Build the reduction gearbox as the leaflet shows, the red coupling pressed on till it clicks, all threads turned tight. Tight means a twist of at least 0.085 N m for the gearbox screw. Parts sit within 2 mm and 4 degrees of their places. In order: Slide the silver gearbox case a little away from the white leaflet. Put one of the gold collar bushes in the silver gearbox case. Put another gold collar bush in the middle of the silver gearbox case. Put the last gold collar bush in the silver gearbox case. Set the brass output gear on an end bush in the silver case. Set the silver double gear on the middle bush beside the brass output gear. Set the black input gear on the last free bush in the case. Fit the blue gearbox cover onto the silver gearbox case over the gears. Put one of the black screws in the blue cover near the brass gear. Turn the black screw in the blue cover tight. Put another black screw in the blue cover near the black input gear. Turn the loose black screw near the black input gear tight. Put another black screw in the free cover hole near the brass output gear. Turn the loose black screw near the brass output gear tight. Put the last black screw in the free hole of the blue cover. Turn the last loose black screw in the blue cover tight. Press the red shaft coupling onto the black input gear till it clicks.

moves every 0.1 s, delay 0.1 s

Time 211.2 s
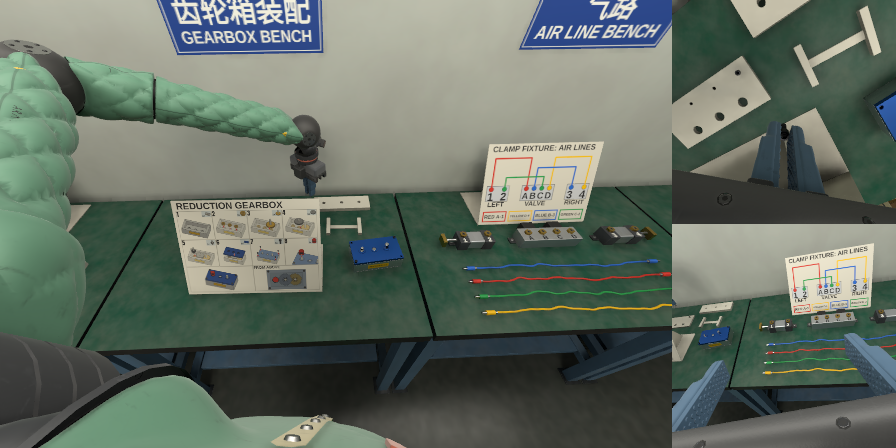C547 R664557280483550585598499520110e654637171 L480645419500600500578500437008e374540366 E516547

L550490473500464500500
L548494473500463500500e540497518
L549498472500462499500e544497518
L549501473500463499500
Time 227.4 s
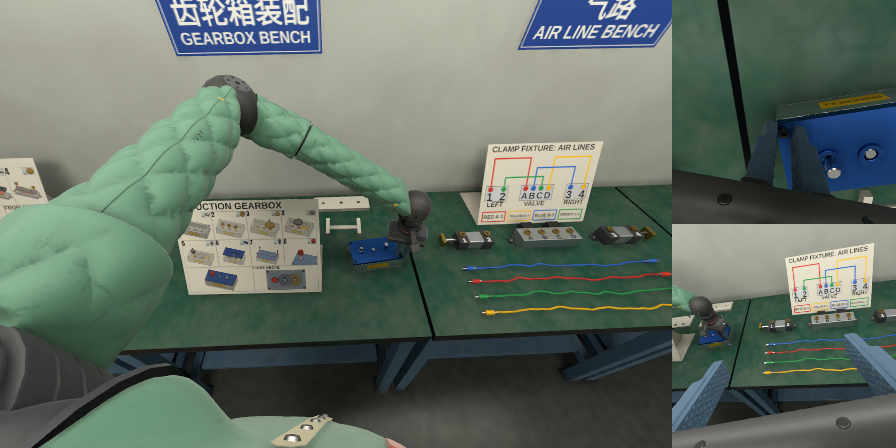C547 R663558280483550585598499520110e652637171 L552679381500600500400500503015e442560384 E516547

L499499499500443500500
L499498500500444499500
L498499499500443499500e500509500
L499498499500443500500
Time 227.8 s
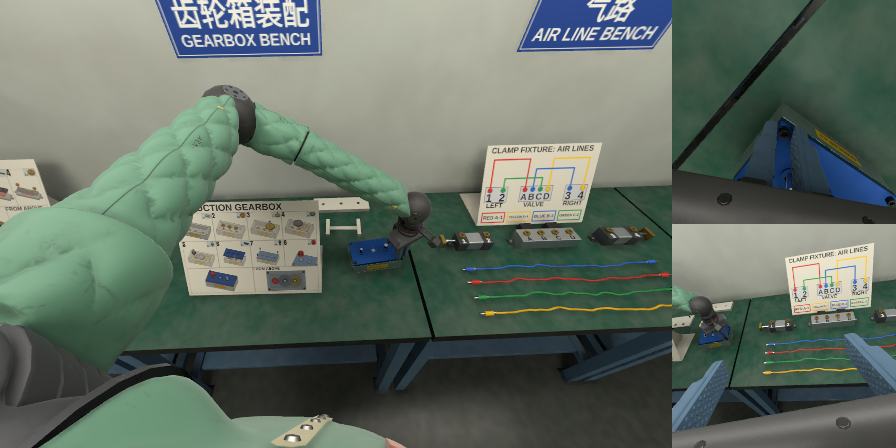C547 R663558280483550585598499520110e652638171 L552680381500600500429500430015e441563384 E516547

L500498499500444500500
L499497500500444500500
L498499499500444500500
L498499499500443500500e501512498
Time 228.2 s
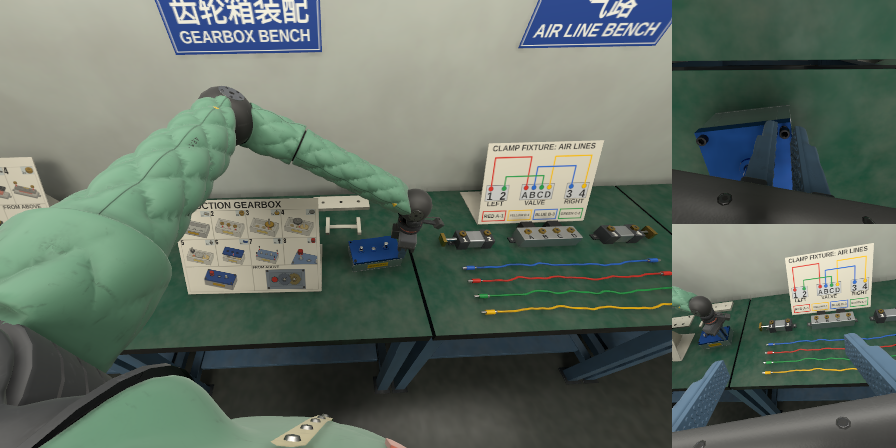C547 R663557280483550585598499520110e653636171 L551678381500600500502500400015e438565384 E516547

L499499499501444500500
L499499500501443500500
L499501499500443500500e502512499
L499498500500444500500
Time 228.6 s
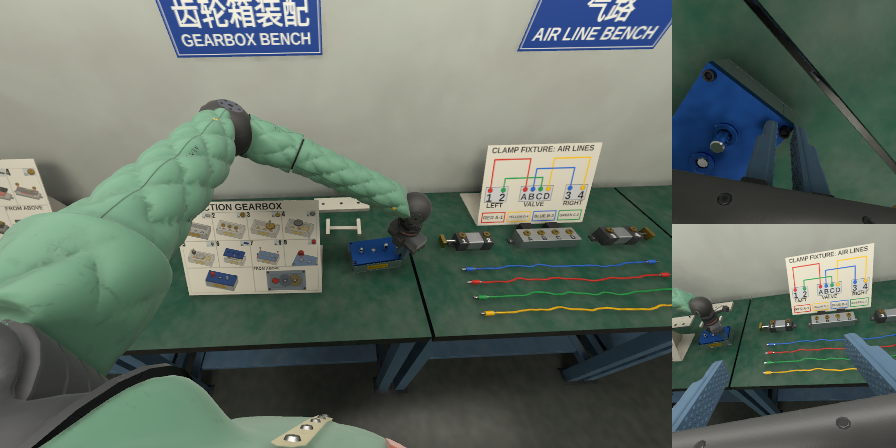C547 R663559280483550585598499520110e651638171 L552680381500600500567500426015e438570383 E516547

L499498499500444500500
L499498499500443499500
L499498499500443499500e499513498
L498499499500444500500
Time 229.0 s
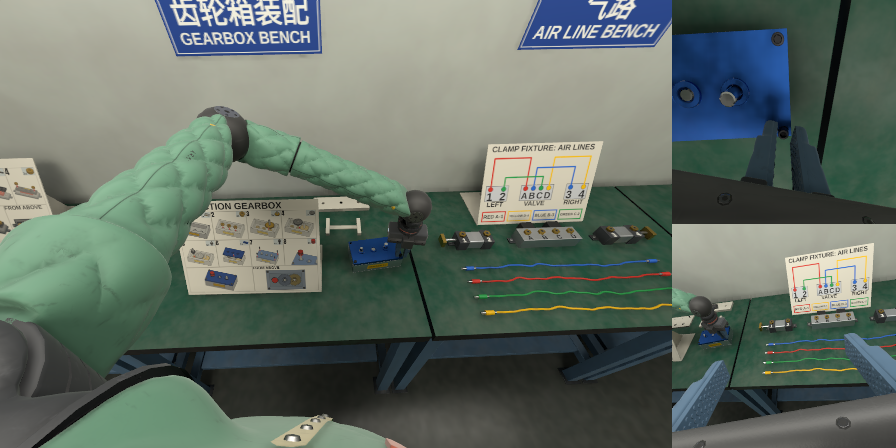C547 R663558280483550585598499520110e652637171 L552679381500600500600500508015e435574383 E516547

L499499499500443500500
L499499499500443500500
L499498500500441500500e501514497
L499499499500446500500
